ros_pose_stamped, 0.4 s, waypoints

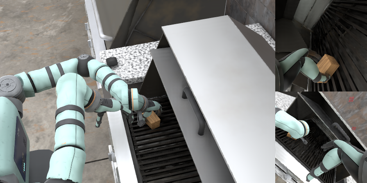R 400 -64 256, 0 0 -100, 100 0 0, 81, tips 13 -10 103, 18 89 104, 3 90 105. L 556 116 28, -6 16 -99, -94 -35 0, 40, tips 11 -11 104, 17 -64 105, 3 -65 105. Camera 382 -731 1025, 11 71 -70, 98 -21 -6
right_pose: {position: {x: 0.4000, y: -0.0637, z: 0.2560}, orientation: {x: -0.707, y: -0.707, z: 0.001, w: 0.001}}
right_gripper: {position: 0.0806}
right_thumb: {thumb_x: 0.0126, thumb_y: -0.0103, thumb_z: 0.1033}
right_index: {index_x: 0.0178, index_y: 0.0890, index_z: 0.1043}
right_middle: {middle_x: 0.0034, middle_y: 0.0896, middle_z: 0.1053}
left_pose: {position: {x: 0.5561, y: 0.1155, z: 0.0277}, orientation: {x: -0.818, y: 0.568, z: 0.069, w: 0.047}}
left_gripper: {position: 0.0404}
left_thumb: {thumb_x: 0.0114, thumb_y: -0.0111, thumb_z: 0.1039}
left_index: {index_x: 0.0173, index_y: -0.0636, index_z: 0.1051}
left_middle: {middle_x: 0.0031, middle_y: -0.0646, middle_z: 0.1052}

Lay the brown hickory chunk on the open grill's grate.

right_pose: {position: {x: 0.4001, y: -0.0634, z: 0.2560}, orientation: {x: -0.707, y: -0.707, z: 0.001, w: 0.001}}
left_pose: {position: {x: 0.5563, y: 0.1150, z: 0.0309}, orientation: {x: -0.819, y: 0.568, z: 0.069, w: 0.047}}
left_gripper: {position: 0.0447}
left_thumb: {thumb_x: 0.0115, thumb_y: -0.0096, thumb_z: 0.1040}
left_index: {index_x: 0.0173, index_y: -0.0655, index_z: 0.1052}
left_middle: {middle_x: 0.0031, middle_y: -0.0664, middle_z: 0.1053}
